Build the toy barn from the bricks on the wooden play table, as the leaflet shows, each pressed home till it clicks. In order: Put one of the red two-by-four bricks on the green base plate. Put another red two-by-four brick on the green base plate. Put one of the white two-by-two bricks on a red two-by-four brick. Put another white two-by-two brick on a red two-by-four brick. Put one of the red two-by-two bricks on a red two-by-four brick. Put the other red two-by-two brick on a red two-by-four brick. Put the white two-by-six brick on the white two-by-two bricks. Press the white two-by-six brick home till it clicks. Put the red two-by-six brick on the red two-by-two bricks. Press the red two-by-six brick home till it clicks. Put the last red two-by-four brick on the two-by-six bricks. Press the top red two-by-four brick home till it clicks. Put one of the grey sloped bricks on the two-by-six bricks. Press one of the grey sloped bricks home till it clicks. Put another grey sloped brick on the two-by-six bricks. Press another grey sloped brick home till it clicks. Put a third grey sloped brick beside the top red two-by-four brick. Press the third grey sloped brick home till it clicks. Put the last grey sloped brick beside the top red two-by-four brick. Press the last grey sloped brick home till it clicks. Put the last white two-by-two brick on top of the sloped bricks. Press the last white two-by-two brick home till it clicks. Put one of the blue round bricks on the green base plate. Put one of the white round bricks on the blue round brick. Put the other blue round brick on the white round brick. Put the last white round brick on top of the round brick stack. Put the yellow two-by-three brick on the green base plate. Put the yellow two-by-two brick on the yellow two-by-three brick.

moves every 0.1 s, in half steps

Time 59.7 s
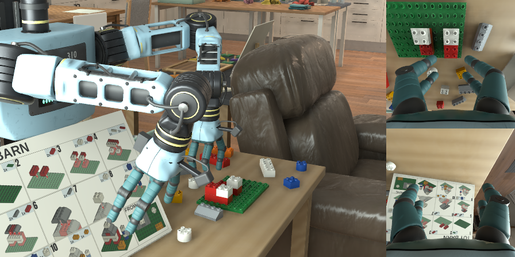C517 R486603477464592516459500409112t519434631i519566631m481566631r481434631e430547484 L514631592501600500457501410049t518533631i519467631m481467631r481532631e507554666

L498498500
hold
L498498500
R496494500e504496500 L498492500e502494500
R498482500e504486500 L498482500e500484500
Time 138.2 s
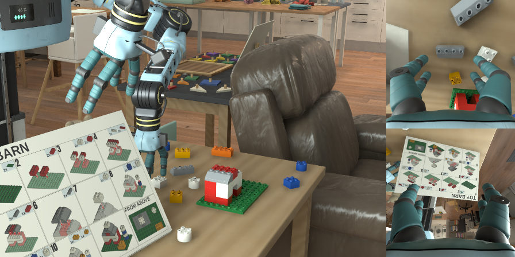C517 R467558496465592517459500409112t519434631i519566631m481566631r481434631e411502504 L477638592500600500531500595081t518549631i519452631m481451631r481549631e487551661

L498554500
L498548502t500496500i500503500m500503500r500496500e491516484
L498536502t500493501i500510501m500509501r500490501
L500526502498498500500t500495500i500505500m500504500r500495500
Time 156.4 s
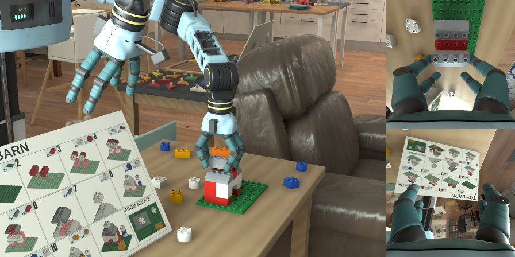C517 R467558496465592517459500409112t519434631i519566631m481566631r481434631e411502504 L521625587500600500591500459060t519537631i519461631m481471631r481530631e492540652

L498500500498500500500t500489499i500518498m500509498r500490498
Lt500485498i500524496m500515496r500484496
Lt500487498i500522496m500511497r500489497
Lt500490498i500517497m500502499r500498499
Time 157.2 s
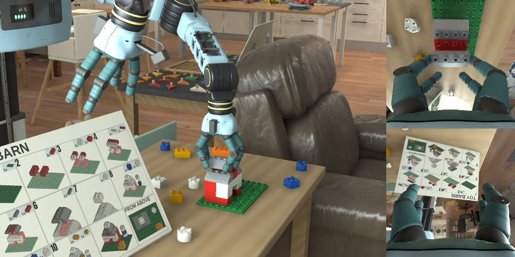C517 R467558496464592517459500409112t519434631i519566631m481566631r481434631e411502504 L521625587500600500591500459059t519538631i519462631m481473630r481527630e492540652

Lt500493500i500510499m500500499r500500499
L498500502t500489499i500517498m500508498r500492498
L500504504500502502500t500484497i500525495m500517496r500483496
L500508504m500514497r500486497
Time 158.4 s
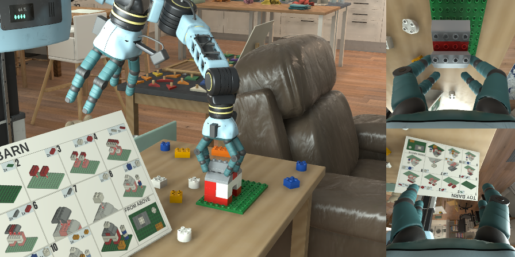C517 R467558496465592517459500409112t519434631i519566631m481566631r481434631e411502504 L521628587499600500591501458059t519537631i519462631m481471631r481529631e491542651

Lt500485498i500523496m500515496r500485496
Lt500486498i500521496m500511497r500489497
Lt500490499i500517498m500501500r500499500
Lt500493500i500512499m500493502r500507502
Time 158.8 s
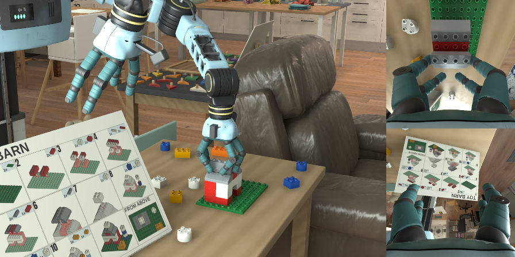C517 R467558496465592517459501409112t519434631i519566631m481566631r481434631e411502504 L521628587499600500591500458058t519537631i519463631m481483628r481517628e491542651

Lt500495500i500509500m500489503r500511503
Lt500496500i500506500m500492502r500507502
Lt500498500i500502500m500501500r500499500
Lt500501500i500499500m500506498r500494498
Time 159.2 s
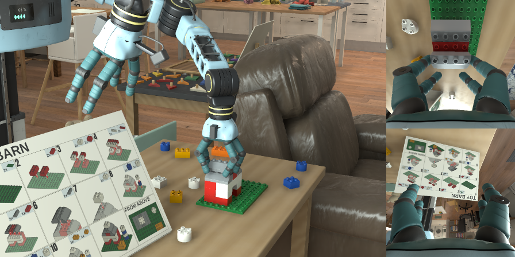C517 R467558496465592517459500409112t519434631i519566631m481566631r481434631e411502504 L521628587499600500591501458060t519538631i519462631m481475630r481525630e491542651

Lt500503500i500498500m500504498r500496498
Lt500505500i500496500m500499499r500501499
Lt500511500i500489500m500481502r500519502
Lt500506500i500492500m500480502r500521502
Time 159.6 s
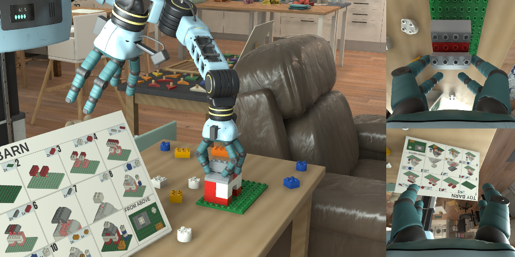C517 R467558496464592517459500409112t519434631i519566631m481566631r481434631e411502504 L521629587499600500591501458070t519544631i519457631m481474629r481526629e491542651

Lt500501500i500498500m500483502
Lt500497500i500503500m500491500r500509500
Lm500495500
L498494502r500503500
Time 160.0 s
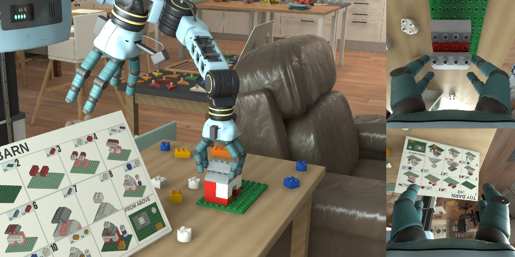C517 R467558496465592517459500409112t519434631i519566631m481566631r481434631e411502504 L521629587499600500591501458073t519545631i519455631m481458631r481542631e491542651

L498470502
L498442500
L498444498
L494466496t500497500i500503500m500502500r500497500
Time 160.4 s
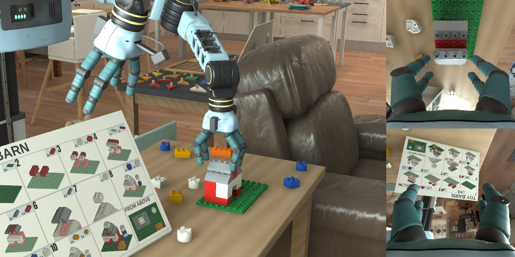C517 R467558496464592517459500409112t519434631i519566631m481566631r481434631e411502504 L521622587500600499591500458072t519544631i519456631m481457631r481544631e492539653

L494488496t500495500i500508500m500508500r500491500
L494498494t500497500i500503500m500502500r500498500
L496500496500500498500
L496500498
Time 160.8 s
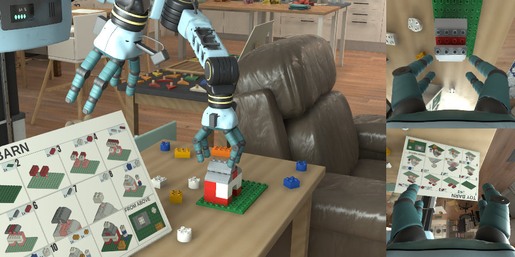C517 R467558496464592517459500409112t519434631i519566631m481566631r481434631e411502504 L521621586499600500591500458064t519541631i519460631m481460631r481540631e492539653

hold
Lt500495500i500505500m500505500r500495500
Lt500488500i500512500m500512500r500487500
Lt500488500i500512500m500512500
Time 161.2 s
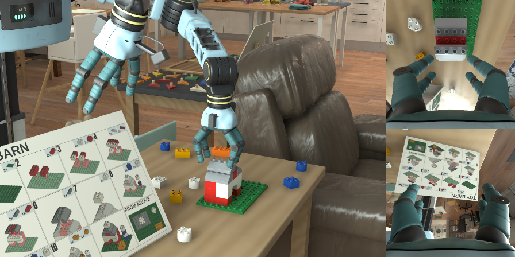C517 R467558496465592517459500409112t519434631i519566631m481566631r481434631e411502504 L521621586500600500591500458055t519535631i519464631m481463631r481537631e492539653

Lt500488500i500512500m500512500r500488500
Lt500488500i500512500m500512500r500488500
Lt500492500i500511500m500512500r500489500
Lt500493498i500512497m500512497r500489497
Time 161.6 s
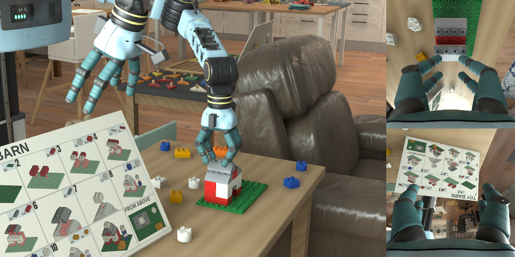C517 R467558496464592517459500409112t519434631i519566631m481566631r481434631e411502504 L521621586500600500591500458026t519521631i519478631m481478631r481522631e492539653

Lt500497500i500503500m500503500r500498500
Lt500493498i500511497m500510497r500490497
Lt500485494i500522490m500522490r500478491
Lt500498500i500503500m500502500r500498500
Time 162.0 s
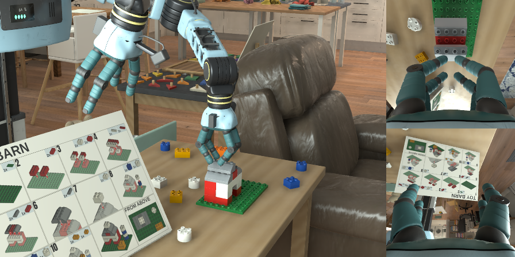C517 R467558496464592517459500409112t519434631i519566631m481566631r481434631e411502504 L521621586500600500591500458004t519512628i519491628m481491628r481510628e492539653

L498506502t500506502i500491503m500492503r500508503
L498516502t500508504
L498522502
L498520500m500497501
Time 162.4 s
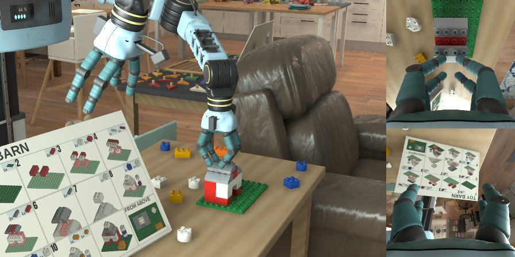C517 R467558496465592517459500409112t519434631i519566631m481566631r481434631e411502504 L521623586500600500591500458016t519517631i519485630m481485630r481516630e492540652

L496522502i500498501r500501501
L496528502t500502500
L498528502500500502500
Lt500502501i500497502
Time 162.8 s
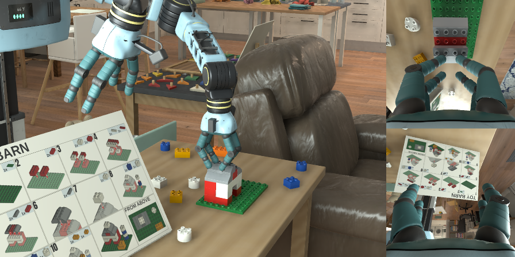C517 R466558497465592517459501409112t519434631i519566631m481566631r481434631e411503504 L521624586501600500591499458016t519516630i519484630m481483631r481518631e492540651

Li500496502
Lt500501501i500499501m500503499r500496499
Lt500497499i500505499m500508497r500491497
Lt500495499i500509498m500511497r500488496
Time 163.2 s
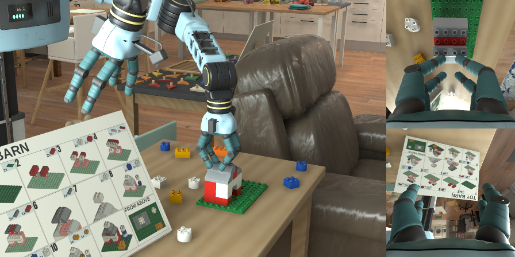C517 R466558496465592517459501409112t519434631i519566631m481566631r481434631e412503504 L521624586501600501591499458016t519516630i519484629m481486630r481515630e492541650

L498516504t500496499i500508498m500508497r500492497
L496504504t500500501i500501500m500499500r500501500e502496502
L494496506t500505502i500493502m500491502r500509502
L494492506t500507503i500490503m500488503r500512503
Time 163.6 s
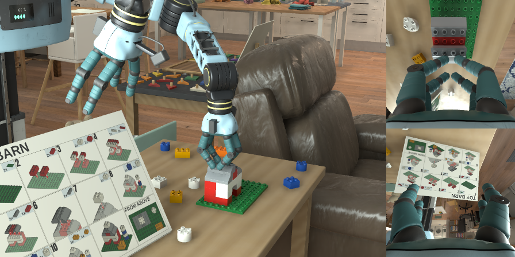C517 R467558496464592517459500409112t519434631i519566631m481566631r481434631e411503504 L521624585501600501591499458010t519514629i519488628m481489629r481511629e492540651

L496486504t500507502
L498476502t499506502i500495502
L484464505500502502500t499512501i500488501m500488501r500512501
L455456514500506502500t500521500i500477500m500478500r500523500
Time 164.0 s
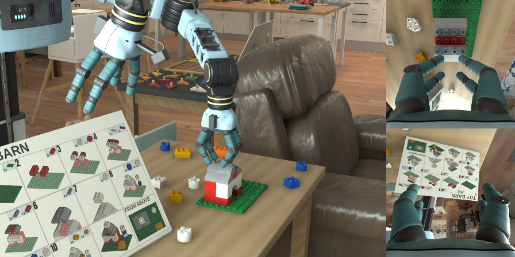C517 R467558496464592517459500409112t519434631i519566631m481566631r481434631e411502504 L520621586500600500591500458028t518524632i519479631m481479631r481521631e493538653

L421464527500518500500t500526499i500472500m500472500r500528500
L388488537500534500500t500518499
L366514544500548500500e498498554
L354528548502558502500
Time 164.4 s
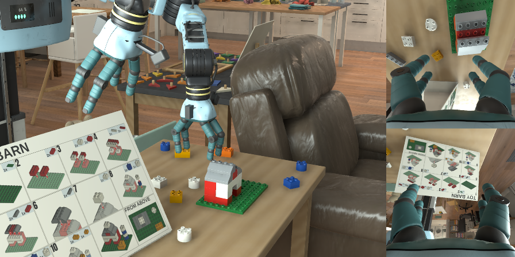C517 R467558497464592517459501409112t519434631i519566631m481566631r481434631e411502504 L505617591501600500583499444079t518548631i519453631m481453631r481547631e493536663

L350534548502562502500
L350534548502562504500
L350534548500562502500
L352534550500560502500
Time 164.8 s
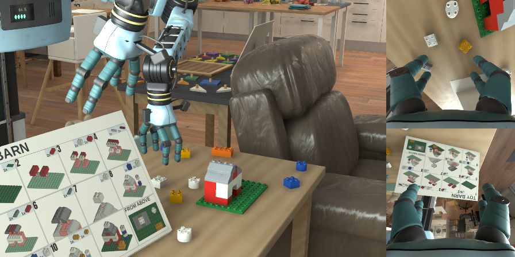C517 R467558496464592517459501409112t519434631i519566631m481566631r481434631e411502504 L481623598501600500558499419081t518549631i519451631m481451631r481549631e492538668

L358532546500558502500
L370530543502552502500
L390528535502542502500
L415532528500528502500e493524482
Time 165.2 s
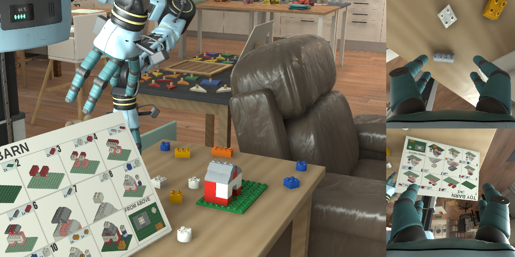C517 R467558497464592517459500409112t519434631i519566631m481566631r481434631e411502504 L459628605501600500531500405081t518549631i519451631m481451631r481549631e490543668

L441534520500516502500
L468534511
L486528505
hold
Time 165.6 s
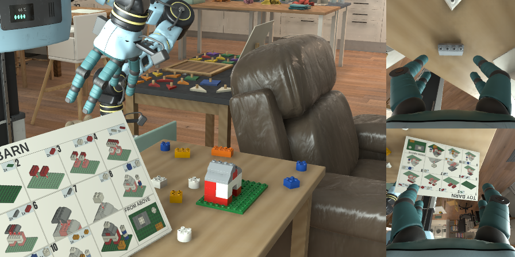C517 R467558496464592517459500409112t519434631i519566631m481566631r481434631e411502504 L452634608500600500524500403081t518549631i519451631m481451631r481549631e489546666

hold
hold
L498500502
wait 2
L498510500
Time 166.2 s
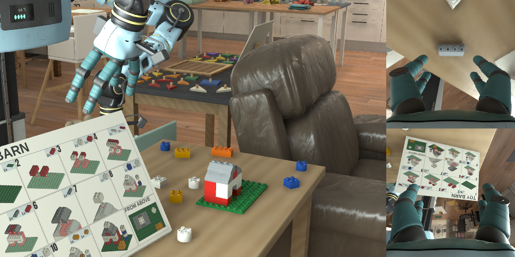C517 R467558496464592517459500409112t519434631i519566631m481566631r481434631e411502504 L451635608500600500524500403081t518549631i519451631m481451631r481549631e489547666

L500522500
L500540500
L500552500
L500554500
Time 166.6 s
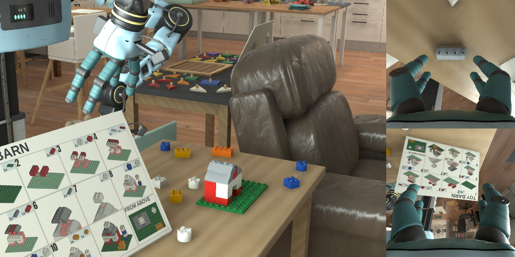C517 R467558496465592517459500409112t519434631i519566631m481566631r481434631e411502504 L452642608500600500524500403081t518549631i519451631m481451631r481549631e488549664

L500548500t500496500i500504500m500504500r500496500
L500538500t500494501i500508501m500509501r500491501
L500528502t500496500i500503500m500504500r500497500
L498516502t500488500i500511500m500512500r500489500
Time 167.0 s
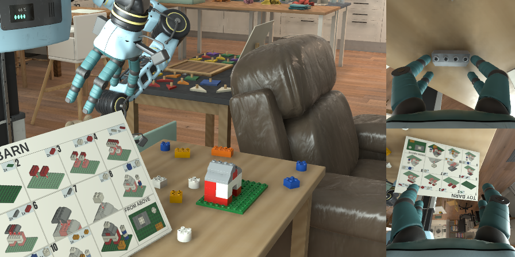C517 R467558496465592517459500409112t519434631i519566631m481566631r481434631e411502504 L452648607500600500524500403071t518544631i519456632m481457631r481543632e486552663

Li500511500m500510500r500490500
Lt500495500i500508500
Lt500485497i500526495m500525495r500475495
Lt500472492i500543485m500540485r500460485
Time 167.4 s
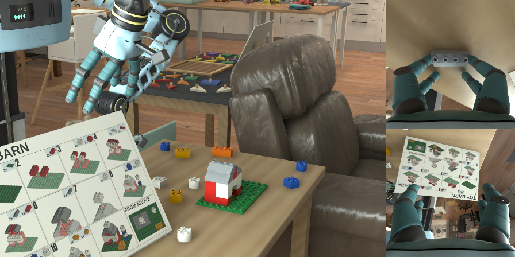C517 R467558496465592517459500409112t519434631i519566631m481566631r481434631e411502504 L452649607500600500524500403058t518536631i519462631m481476630r481524630e486553663

L498498500t500470491i500545483m500538484r500463484
L500484500t500477494i500538488m500515494r500486494
L500464500t500485497i500528493m500492504r500508504
L510436500500484500500t500491499i500518497m500484506r500517506
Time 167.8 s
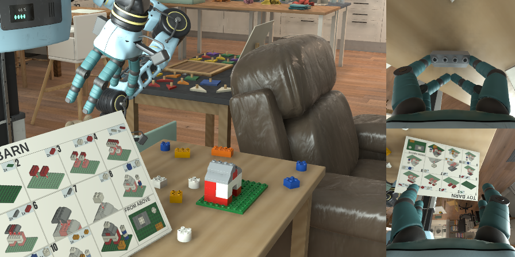C517 R467558496464592517459500409112t519434631i519566631m481566631r481434631e411502504 L452645607500600500525500403057t518536630i519462631m481492625r481509625e486552663

L520416499500464500500t500494500i500513498m500480506r500519506
L532416499500438500500t500496500i500509499m500482504r500518504
L538432498500420500500t500498500i500506499m500487502r500513502
L546450498502408500500i500504499m500491501r500509501
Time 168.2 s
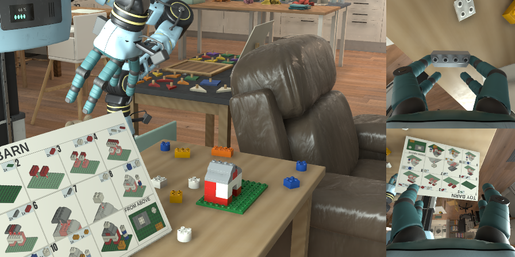C517 R467558496464592517459501409112t519434631i519566631m481566631r481434631e411502504 L457632607500600499556500417060t518538631i519462631m481472630r481529630e488547669

L550464496502404500500t500494500i500509499m500499500r500501500
L556472496500402500500t500489499i500516498m500508499r500492499
L558478496500402500500t500483498i500526496m500519496r500481496
L560484497500402500500i500526495
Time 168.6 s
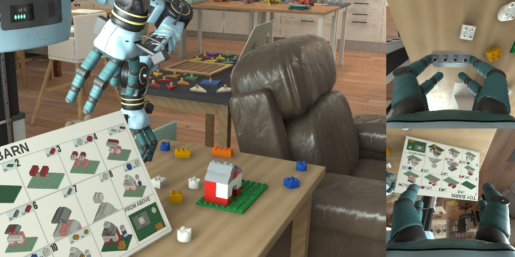C517 R467558496464592517459500409112t519434631i519566631m481566631r481434631e411502504 L467628606499600500592500460058t518536631i519462631m481481628r481520628e488545674

L560486497500402498500t500482497i500527495m500512497r500488497
L560486497500402498500t500486498i500521497m500499501r500501501
L560486497500402498500t500489499i500516498m500492503r500508503
L560484497500402500500t500491499i500513499m500489503r500511503
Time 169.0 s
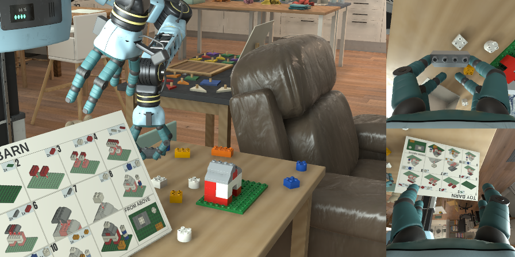C517 R467558497465592517459500409112t519434631i519566631m481566631r481434631e411502504 L477626606500600500599500516058t518536631i519462631m481483629r481518629e487545677

L560484497500402500500t500492500i500511499m500490502r500511502e502494502
L558486496500402500500t500494500i500510499m500492501r500509501
L560486495500402498500i500509499m500493501r500507501
L558486494500404498500m500496500r500503500
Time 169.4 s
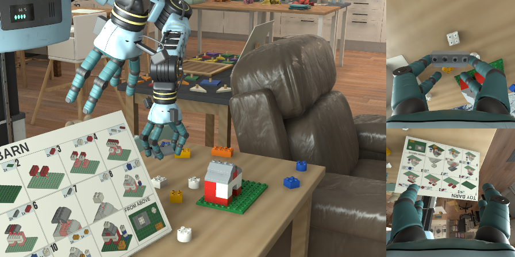C517 R467558497464592517459500409112t519434631i519566631m481566631r481434631e411502504 L487623605499600500574500567059t518536631i519461631m481473630r481528630e487544678

L558484496500404498500t500491499i500514499m500502500r500497500
L558484496500404498500t500488498i500519497m500509498r500491498
L560486497500402498500t500486498i500521497m500511498r500489498
L560486495498402498500t500488499i500519498m500506499r500494499
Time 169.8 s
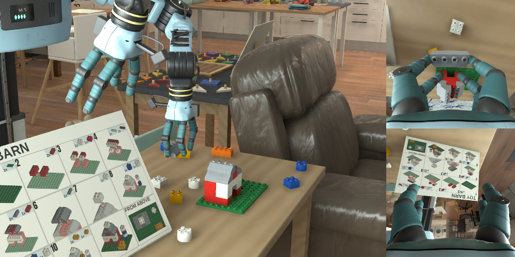C517 R467558497465592517459500409112t519434631i519566631m481566631r481434631e411502504 L498621604500600500527500596058t518536631i519461631m481481629r481520629e487545677

L560486497498402498500t500491499i500516498m500498500r500502500
L560484497500402498500t500493499i500513499m500494501r500506501e505498486
L560484497500402498500t500494499i500511499m500492501r500508501e507498482
L560484497500402498500t500495499i500509499m500493501r500507501e507498480
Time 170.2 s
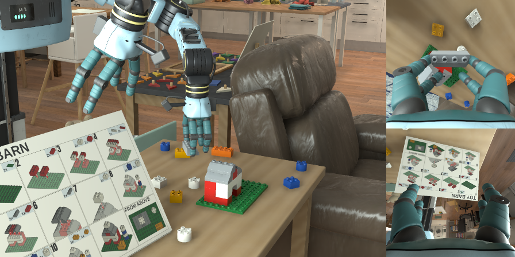C517 R467558497465592516459500409112t519434631i519566631m481566631r481434631e411502504 L508619603500600500470500595059t518536631i519461631m481475630r481526630e487545675

L558484496500402498500t500495500m500495501r500505501
L560484497500404498500t500492499i500513499m500501500r500499500
L560486497498404498500t500489499i500518498m500507499r500493499
L568488495498414498500t500486498i500521497m500510498r500490498
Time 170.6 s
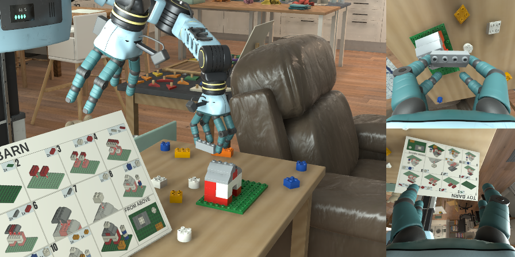C517 R467558497465592516459500409112t519434631i519566631m481566631r481434631e411502504 L519616603500600500424500565058t518536631i519461631m481476630r481524630e488545672

L574494495498428498500t500487499i500520498m500507499r500493499
L558508494500452500500t500490499i500516498m500501500r500499500
L534524497t500492499i500513499m500495501r500505501
L514528499500492498500t500494499i500511499m500493501r500507501
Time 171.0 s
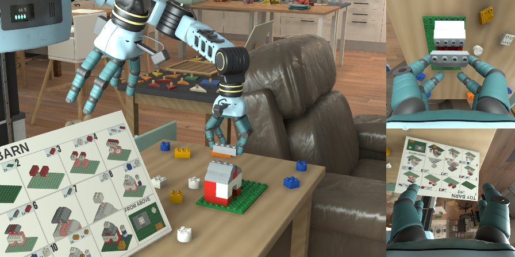C517 R467558496464592516459500409112t519434631i519566631m481566631r481434631e411502504 L528618602499600500409499542058t518536631i519461631m481478629r481523630e489547666

L502522500i500510499m500493501r500507501
L498512502t500495500i500509499m500494501r500506501
Lt500494500i500511500m500498501r500502501
Lt500491499i500515498m500503499r500497499
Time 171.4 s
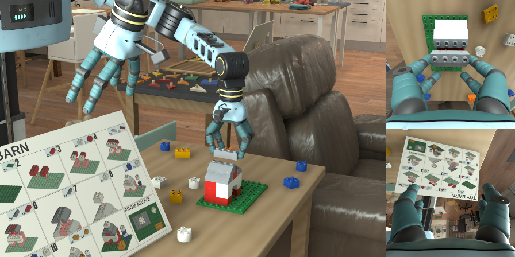C517 R467558497465592517459500409112t519434631i519566631m481566631r481434631e411502504 L528621602500600500409500542059t518536631i519461631m481473630r481528631e488548666

Lt500488498i499519497m500508498r500492498
Li499520497m500508498r500492498
Li499518498m500504500r500496500
Lt500492500i499514499m500497501r500503501
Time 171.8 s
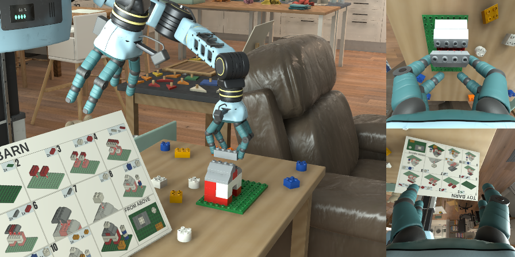C517 R467558497464592517459500409112t519434631i519566631m481566631r481434631e411502504 L528621602500600500409500542058t518536631i519461631m481480629r481521629e488548666

Lt500493500i499511499m500494502r500506502
Lt500494500i499510499m500493501r500507501
Lt501495500i499509500m500494501r500506501
Lt501494499i499510499m500497500r500503500
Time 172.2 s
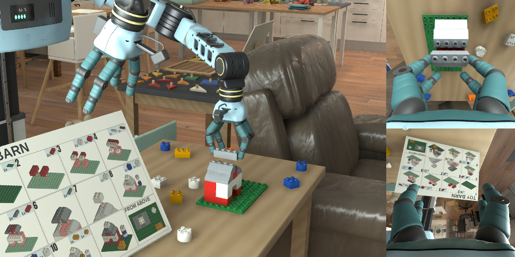C517 R467558497464592517459500409112t519434631i519566631m481566631r481434631e411502504 L528621602500600500409500542059t519536631i519461631m481472631r481528631e488548666

L498500500t500491499i499514499m500503500r500497500
L496508502t500488498i499520497m500509498r500491498
L494514502500498500500t500487498i499521497m500510498r500490498
L494520502t500489499i499518498m500505499r500495499
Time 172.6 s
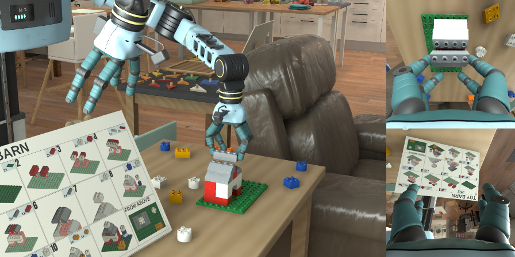C517 R467558497464592517459500409112t519434631i519566631m481566631r481434631e411502504 L528622602500600500409500542058t519535631i519461631m481480629r481521629e488548665

L496520500t500492499i500515498m500498500r500502500
L496518498t500493499i500512499m500494501r500506501
L496514498t500494499i500510499m500492501r500508501
L496510498t500495499i500509499m500493501r500507501
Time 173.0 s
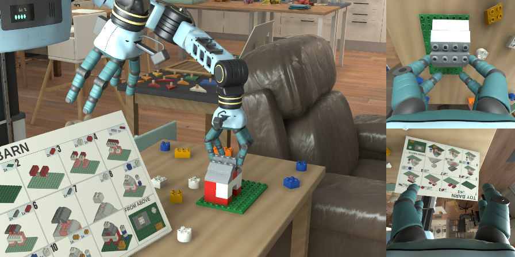C517 R467558496464592517459500409112t519434631i519566631m481566631r481434631e411502504 L528625602500600500409500541059t519536631i519461631m481476630r481525630e488549664

L496508500t500494500i500510499m500496501r500504501
L496506500t500492500i500514499m500502500r500498500
L498506500t500488499i500519498m500508499r500492499
L498506500t500487498i500521497m500510498r500490498
